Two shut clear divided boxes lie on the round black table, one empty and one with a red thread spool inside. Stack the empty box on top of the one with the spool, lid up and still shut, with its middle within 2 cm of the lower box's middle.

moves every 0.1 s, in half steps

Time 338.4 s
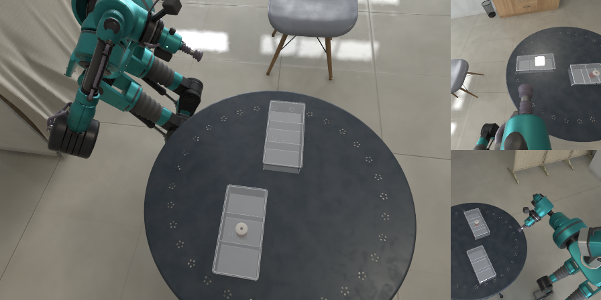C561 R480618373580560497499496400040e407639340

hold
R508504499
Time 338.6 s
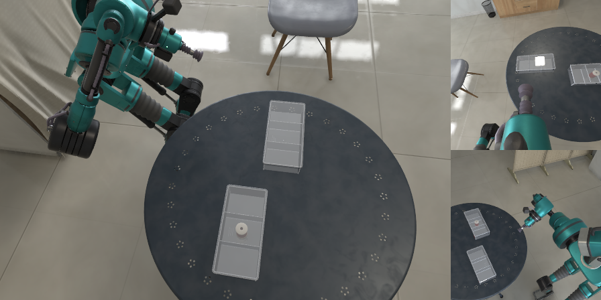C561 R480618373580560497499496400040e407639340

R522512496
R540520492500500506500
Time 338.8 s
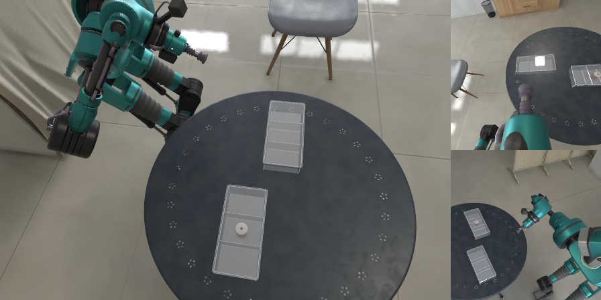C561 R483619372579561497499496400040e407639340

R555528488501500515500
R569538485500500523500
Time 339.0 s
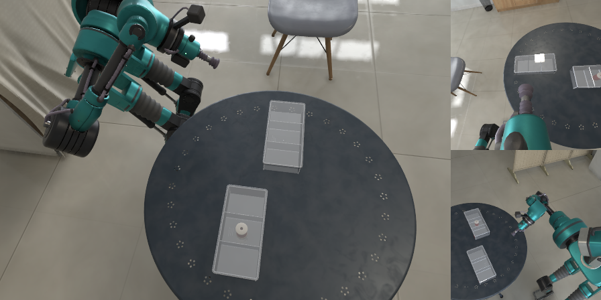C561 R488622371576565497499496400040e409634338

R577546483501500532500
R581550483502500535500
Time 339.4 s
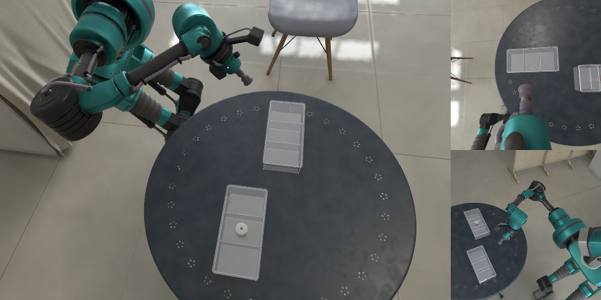C561 R507634367553585498501497400040e420610334

R577560484502500535500
R573564484502500535500e603434524
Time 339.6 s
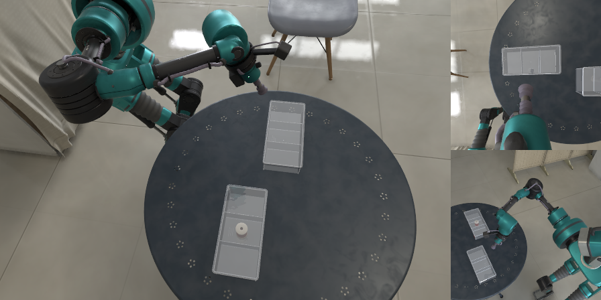C561 R516641365541591498501498400040e430599336

R567570486500500536500e609460530
R560576489500500536500e609480535
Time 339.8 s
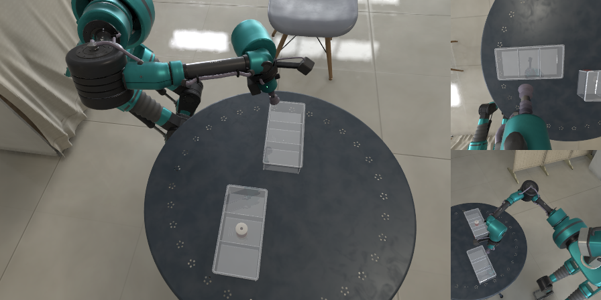C561 R523649364528596498501498400040e442594339

R554580491502500535500e605504536
R540576494502500533500e592518535
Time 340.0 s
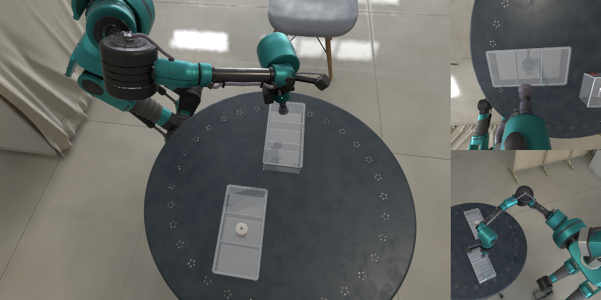C561 R528658362514599499501499400040e454594343

R524566495502500529500e571520531
R510548498501500521500e546518521
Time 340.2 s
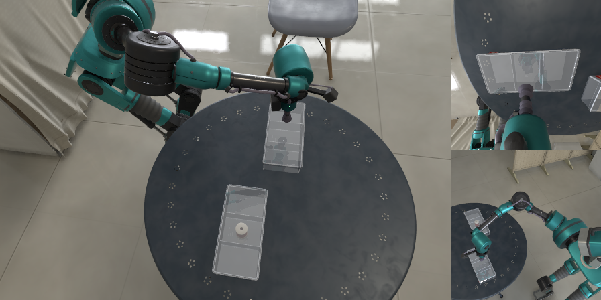C561 R530663362506600500501500400040e462597347

R504530501500500511500
R503516501499500504500
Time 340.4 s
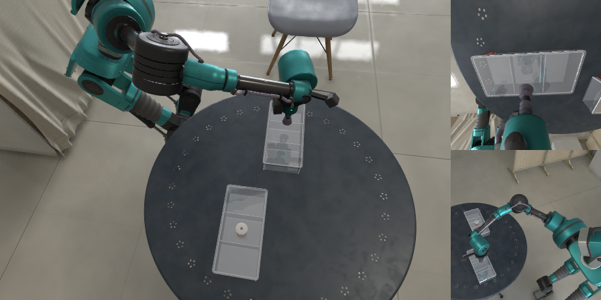C561 R530667362500600500501500400040e465598348

R500506500
hold
hold
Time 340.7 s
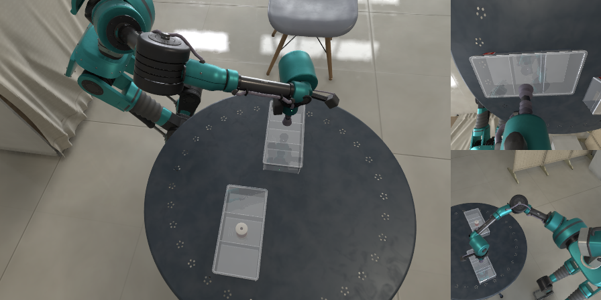C561 R530668362500600500501500400040e466599349

R499502498
R499516496
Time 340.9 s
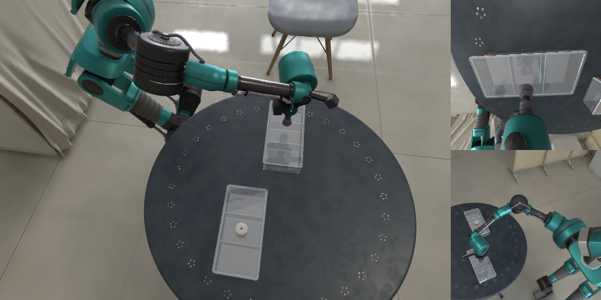C561 R530668362500600500501500400040e465599348

R499532492
R500536494
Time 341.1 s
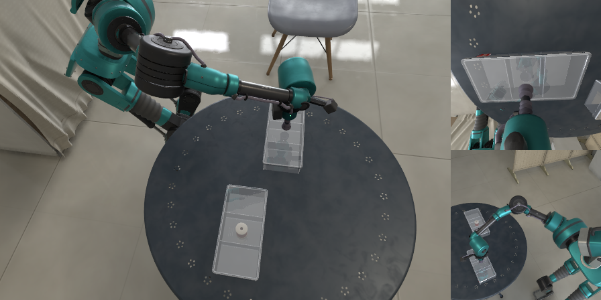C561 R530672361500600500501500400040e466600348

R499534498
R500526500
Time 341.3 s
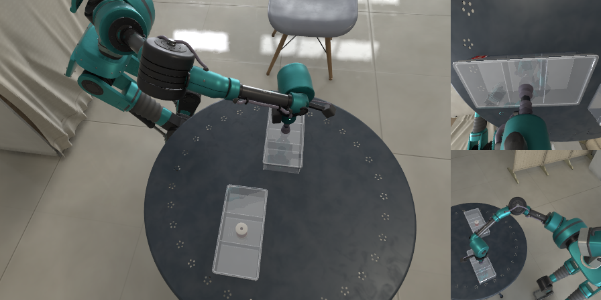C561 R530675361500600500501500400040e467602349

R500520500500500500460
R500512500
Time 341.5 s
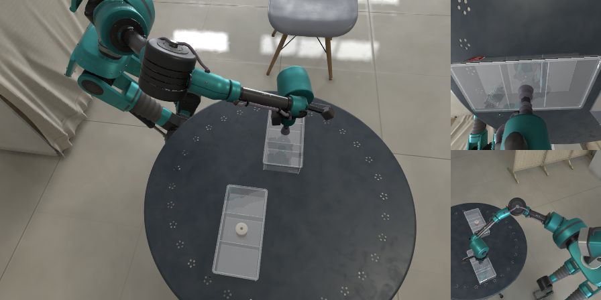C561 R530677361500600500501500400040e467603349

R500508500
hold
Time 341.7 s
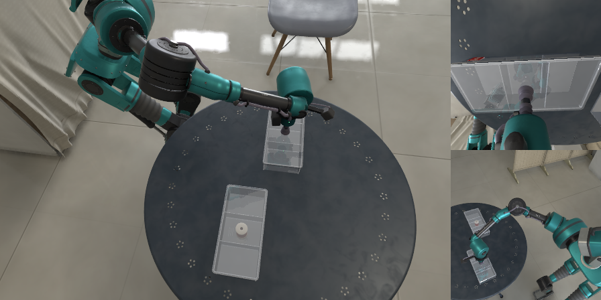C561 R530678361500600500501500400000e467603349

hold
R499492498
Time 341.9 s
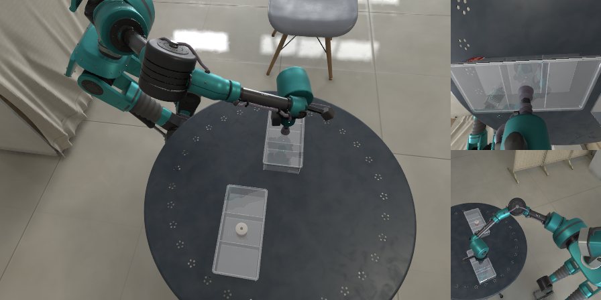C561 R530678361500600500501500400000e467603349

R499478496
R494458489
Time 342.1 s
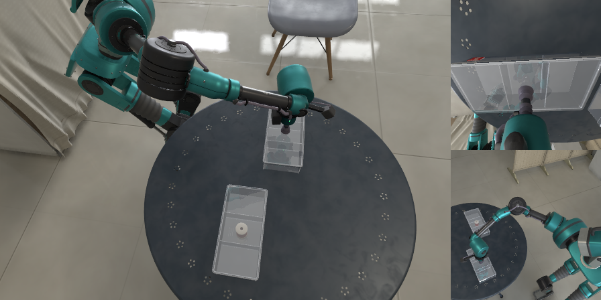C561 R530674360500600500501500400000e467602348

R487444477
R480440456
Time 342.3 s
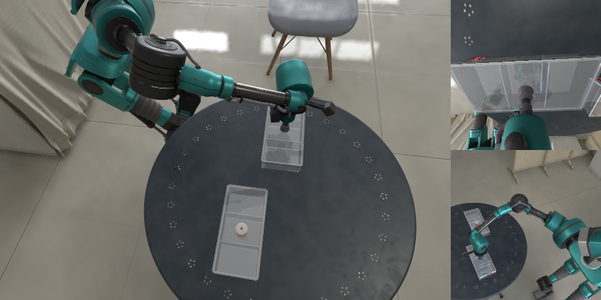C561 R528668357500600500501500400000e464599347

R471440438
R464448426
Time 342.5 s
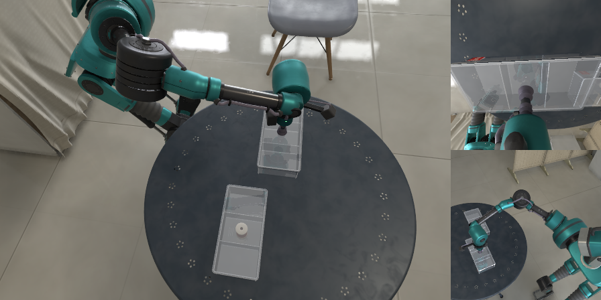C561 R525662349501600500501500400000e458597345

R462458418e451504476
R461468416
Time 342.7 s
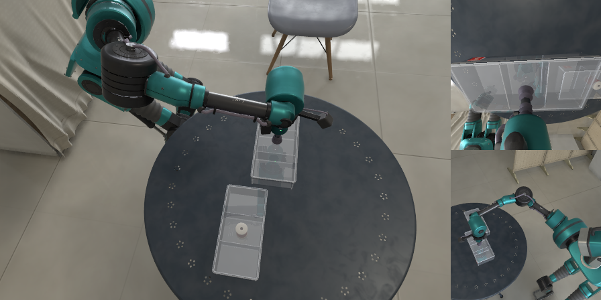C561 R521658342500600500501500400000e453598342

R460476414
R459480413
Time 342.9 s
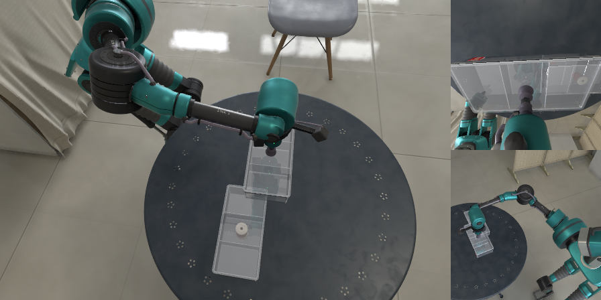C561 R516655331500600500501500400000e448598340

R459486411
R457492411
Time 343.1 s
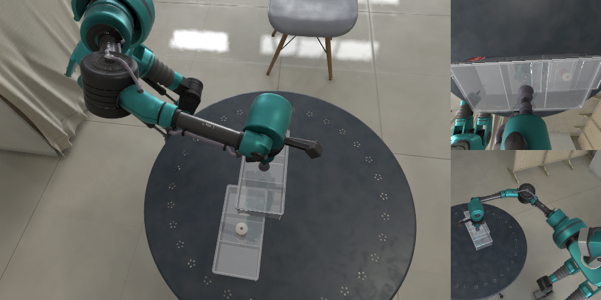C561 R511654321500600500501500400000e444599338

R458496413
R459502413
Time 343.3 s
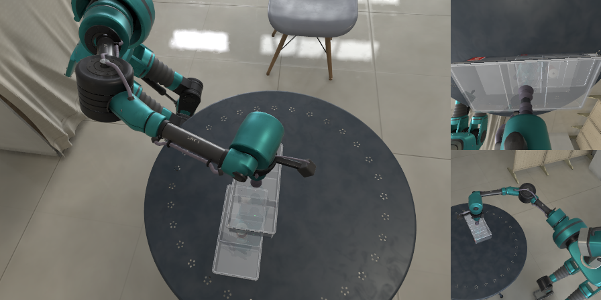C561 R506654311500600500501500400000e442601338

R461508416
R466516430
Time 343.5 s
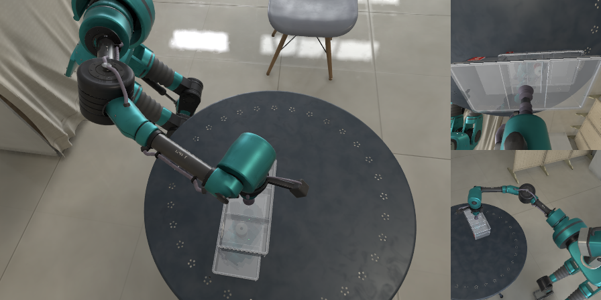C561 R502655302500600500501500400000e441602337

R474520446
R485520465
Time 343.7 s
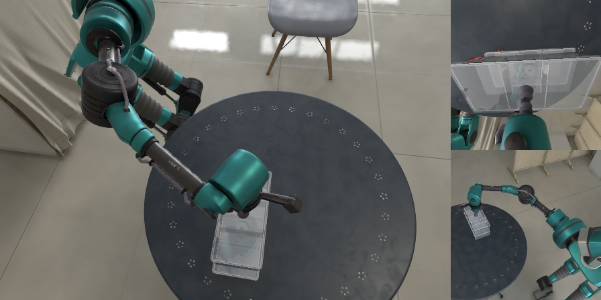C561 R500657298500600500501500400000e442604337

R493516481
R498510494
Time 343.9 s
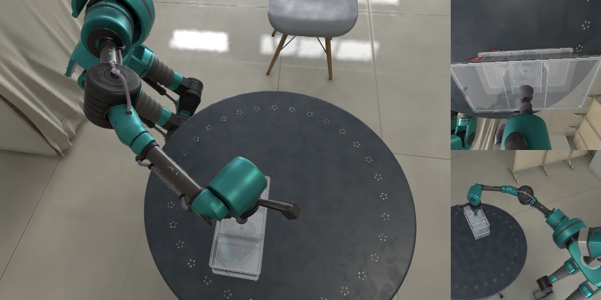C561 R499659295500600500501500400000e443605337

hold
R500500500
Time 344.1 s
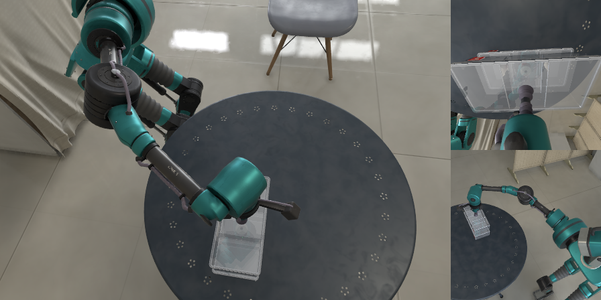C561 R499659295500600500501500400000e443605337

hold
hold
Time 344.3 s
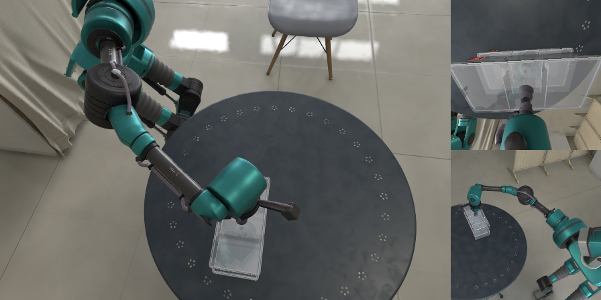C561 R499659295500600500501500400000e443605337

R501512502
R501524502
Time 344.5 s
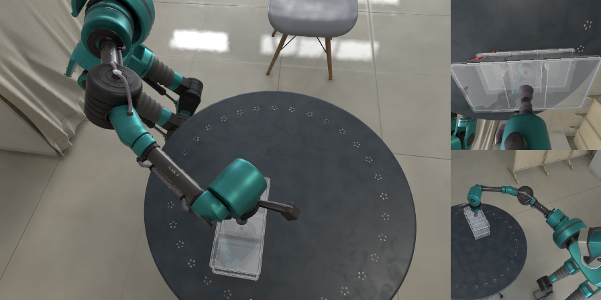C561 R499661296500600500501500400000e443606337

R500524500
R497518499
